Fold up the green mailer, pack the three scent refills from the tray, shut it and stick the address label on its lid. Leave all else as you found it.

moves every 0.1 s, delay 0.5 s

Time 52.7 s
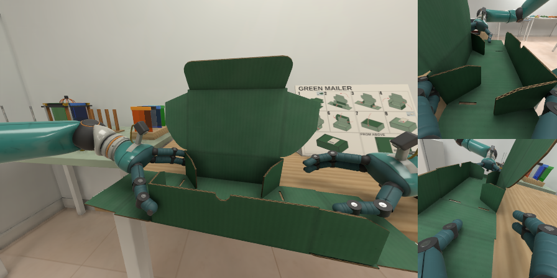C515 R563545317408534522513472595090t500446646i512553647m488553647e622523231 L486545322591536479477502403126t500595631i512414638m488419641e386514277 E507516

R488503454496507501500
R481503459499504501500 Lt500497502
R486502475 Li500501501
hold
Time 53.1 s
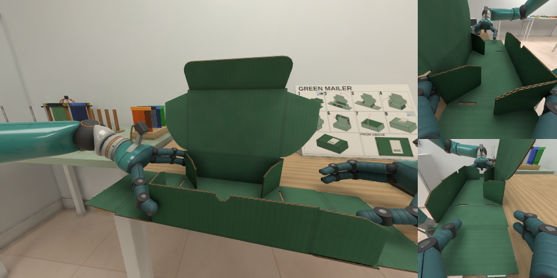C515 R566544310410536527527494596092t500445646i512554647m488554647e626519222 L486545322591536479477502403126t500595631i512414638m488419641e386514277 E507516

R500501500500500500500
hold
hold
R490498510500503500500
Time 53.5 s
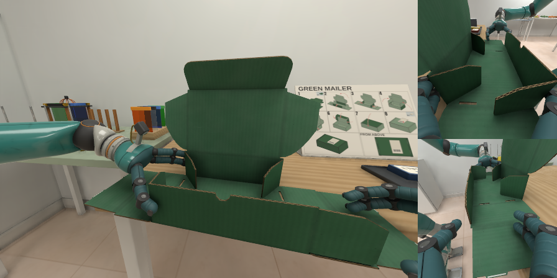C515 R561546292413536533535500593092t500445646i512554647m488554647e628515202 L486545322591536479477502403126t500595631i512414638m488419641e386514277 E507516

R481496521500507500500e502501516
R484495529500510500500
R491497533500510500500 Lm500507504
R487498531500504500500
R478499526500497500500
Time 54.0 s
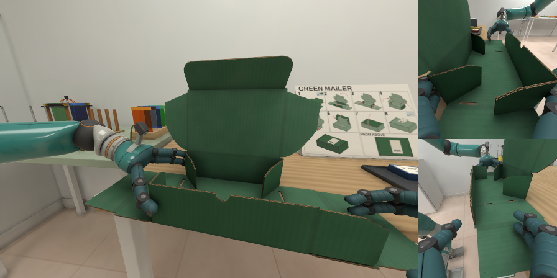C515 R560546291413536534536499593092t500445646i512554647m488554647e628515199 L486545322591536479477502403126t500595631i512414638m488419641e386514277 E507516

R471498517500490500500 Lt500497502i500502501m500508503
R467497509500485500500
R465498505500484500500
R466498504500486500500t500501500 Li500505502m500504502
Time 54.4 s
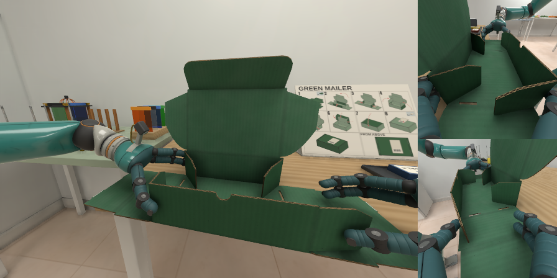C515 R554544303418536544547500588093t500444645i512554647m488554647e629516207 L486545322591536480477502403126t500595631i512414638m488419641e386514277 E507516

R478499502500492500500 Li500505503
R496499499
R520497494t500499500 Lt500497503i500503502
R540494490t500498500 Lm500504502
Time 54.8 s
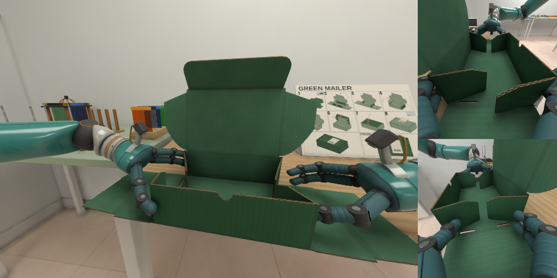C515 R543543311412536532535499594092t500445645i512554647m488554647e625521224 L485545322591536479477502403126t500595631i512415639m488421642e385514277 E507516

R548493485503499498500i500501499 Lt500496503i500504502
R546494481507499497500t500503500i500497499m500496500 Li500505503
R541497475513499495500t500505500i500495500m500495500e515482458
R536499469518499492500i500494500e511483451 Li500505503
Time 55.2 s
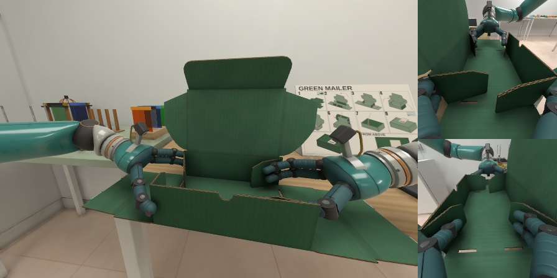C515 R534542311409536520522499598090t500447645i512553647m488554647e621523233 L485545322591536479477502403126t500595631i512417640m488420642e386514277 E507516

R532500467520499491500i500494500m500495500 Lt500495504i500506503
R529501467521500491500m500495500
R529502466521500491500t500502500 Li500507503
R529502466521499491500t500503500 Lt500494504
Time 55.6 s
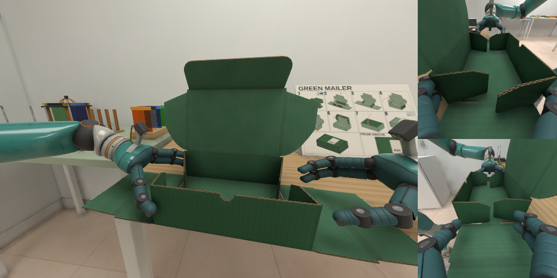C515 R552540305410537522521494597091t500446645i512553646m488554647e628517221 L485545322591536479477502403126t500596631i512417640m488421643e386514277 E507516

R528505467521499491500t500504500i500496500m500496500 Li500507504
R527511469521499491500t500515499i500487499m500488499
R520526476516499493500t500502500i500497500m500497500
R511541486510499496500t500497500i500504500m500504500 Li500509504
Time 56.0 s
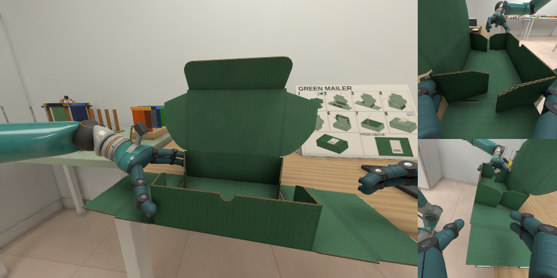C515 R567540291415541534518463591080t500450645i512547646m488548647e630511198 L485545322591536479477502403126t500596631i512418641m488421643e386514277 E507516

R501548495i500507501
R492547502
R479538510
R471526514500500499500
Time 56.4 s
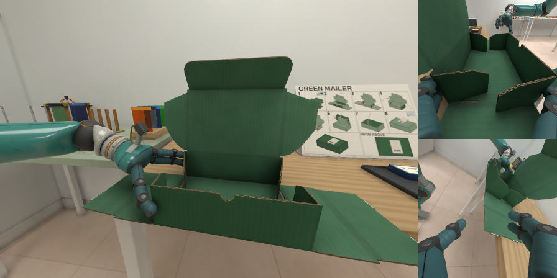C515 R580542277422541547510434575068t500456645i512542646m488542646e621513175 L485545322591536479477502403126t500596631i512418641m488421643e386514277 E507516

R479513510
hold
hold
hold
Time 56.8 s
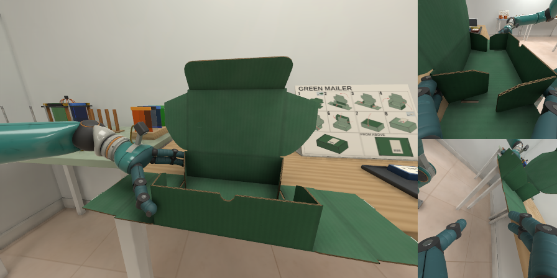C515 R581561273423539550507428569074t500454645i512545647m488545647e612523173 L485545322591536479477502403126t500596631i512419642m488421643e386514277 E507516

R500500500
R501500501
R504500505500498500500
R507498508500496500500t500497500i500503500m500503500
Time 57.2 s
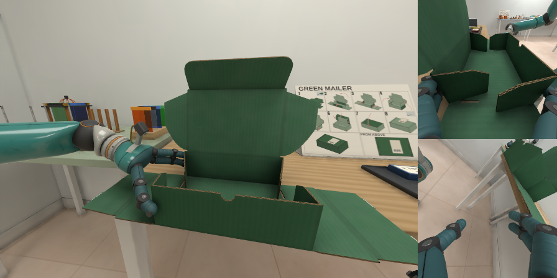C515 R573568278423540550507427568075t500453645i512545647m488546646e609528176 L486545322591536480477502403126t500596631i512419642m488422643e386514277 E507516

R503487507500496499500i500504500e513493509
R497474503501498498500t500498500i500504500m500502500 Lm500501501
R493468501501498498500i500504499
R492468501501498497500
R490469504502497497500 Lt500494504m500502501
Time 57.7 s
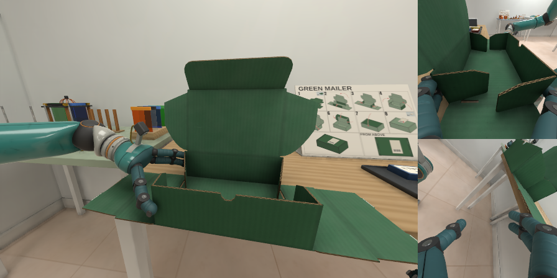C515 R574568278423540549506427569075t500453645i512545647m488546646e610528178 L486545322591536480477502403126t500596631i512419642m488422643e386514277 E507516

R487470506503496497500
R484473508505496497500i500499500 Lt500488508i500503502m500509504
R481476510506495497500 Lt500489507i500503502m500509504
R484482509505496498500i500498501 Lt500487507i500505503
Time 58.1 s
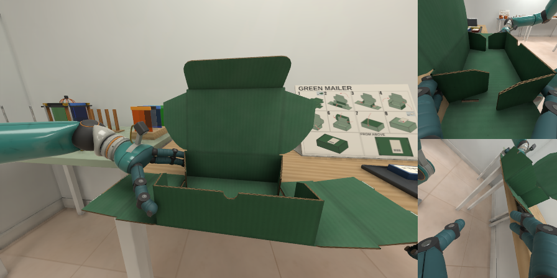C515 R573559280421541546501427568080t500451645i512548647m488548647e615524179 L485545322591536480478502403126t500595631i512419642m488421643e385514277 E507516

R492492505502498500500 Lt500498502i500495499m500494498
Lt500499502i500493498
Li500492496
R500494501498501499500t500505500i500495500m500494500 L500500500i500495497
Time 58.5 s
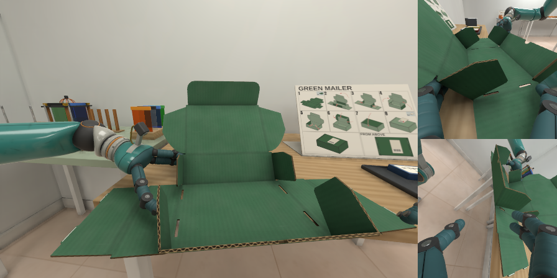C515 R568546282421543544494424564081t500451645i512550646m488548647e619520182 L486545322591536479477502403126t500588637i512426645m488424645e386515277 E507516

R500476505490502495500t500511500i500489500m500488500 Li500496498
R497461511483503492500i500489500m500488500
R489463521480504492500t500508500i500488500m500488500 Li500499500
R481471528481504492500t500511500i500488500m500488500e528448570 Li500501500
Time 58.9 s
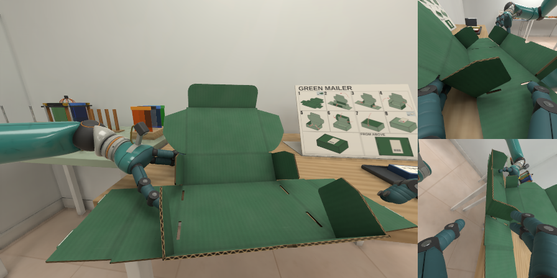C515 R563541285420543542490421561080t500451645i512548647m488548647e621520186 L486545322591536479477502403126t500580642i512424646m488425646e386514277 E507516

R480479529484504493500t500511500i500488500m500488500e516454568
R482485527486504494500t500512500i500493500m500495500e503479559 Li500502501
R481488526487504495500t500505500i500494500m500495500e491505558
R477491527487504494500t500501500i500499500m500499500e481520563 Li500501501
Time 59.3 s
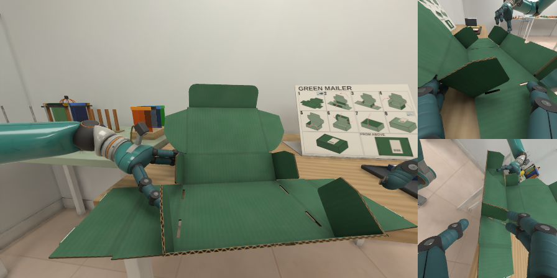C515 R563532287424553538487431571062t500460645i512540647m488538647e630510194 L486545322591536479477502403126t500579643i512419643m488423645e386515277 E507516

R472494528485504493500t500507498i500493498m500493499e472520568 Li500502501
R467503524483504493500t500501500i500499500m500499500e468513565
R463515518482504493500t500507498i500494498m500495498
R464528511483504493500t500499501i500501501m500501501
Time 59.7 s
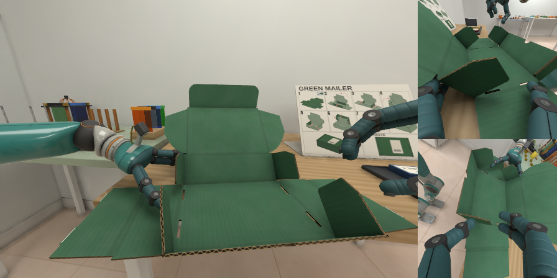C515 R554522299432569526486453587038t500472646i512527647m488526647e637493223 L486546322591536479477502403126t500579643i512420643m488423645e386515277 E507516

R468536507487503494500m500501501
R475543505491502496500i500502501m500502501
R482546503496501498500
R490535501499501499500
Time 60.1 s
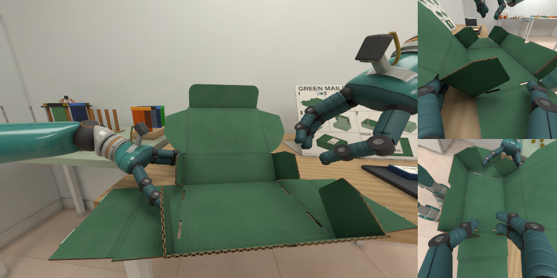C515 R543521310440579511487476596028t500477645i512522646m488522646e626501251 L486545322591536479477502403126t500579644i512422644m488423645e386515277 E507516

R496515500
hold
R500500500
hold
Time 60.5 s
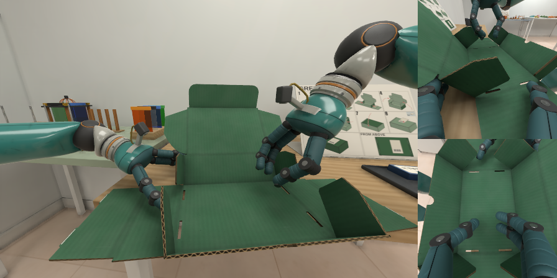C515 R529537313447585496490499599029t500477645i512523647m488523647e613507266 L486545322591536479477502403126t500579644i512422645m488423645e386515277 E507516

hold
hold
R501498500
hold
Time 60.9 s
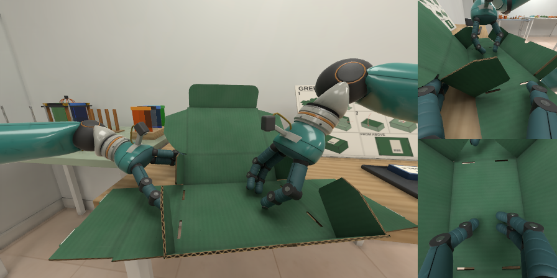C515 R526546313448585495491500600029t500476646i512523647m488523647e610511266 L486545322591536479477502403126t500579644i512422645m488423645e386515277 E507516

hold
Li500500499
hold
R500501500
R500503500
R500506500 Li500499500
